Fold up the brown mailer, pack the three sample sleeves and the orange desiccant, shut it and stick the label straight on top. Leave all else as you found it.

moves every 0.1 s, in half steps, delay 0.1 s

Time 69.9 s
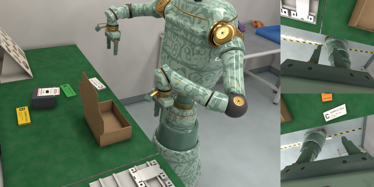C533 R463657606500600500451500587086e483614674 L530677477500600500451500587036e596634451

B519486528
B522484533
B526482538
B528480541
B530480543
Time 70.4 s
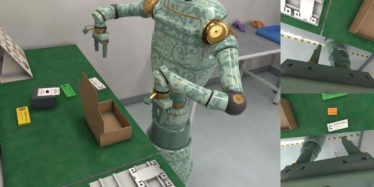C533 R447657594500600500441500581086e459614664 L528677474500600500441500581036e596634455

B531479545
B531478546
B532478546
B532479545
B530480544
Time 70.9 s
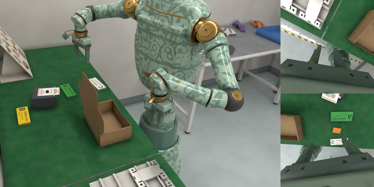C533 R424657572500600500428500569086e425614643 L525677468500600500428500569036e596634461

B528481541
B526482538
B523484533
B519486529
B516488524
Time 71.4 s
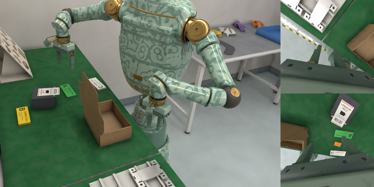C533 R408657550500600500418500557086e398614620 L524677462500600500418500558036e595634466

B512491518
B508495511
B504497506
hold
hold
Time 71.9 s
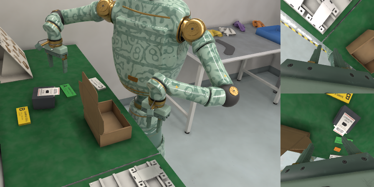C533 R403657540500600500415500552086e388614610 L524677459500600500415500552036e594634468

hold
hold
hold
E488500
E462500
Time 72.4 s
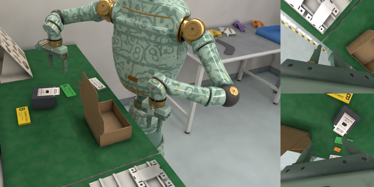C533 R403657540500600500415500552086e388614610 L524677460500600500415500552036e594634469

E430500
E407500
E403500
E421500
E452500
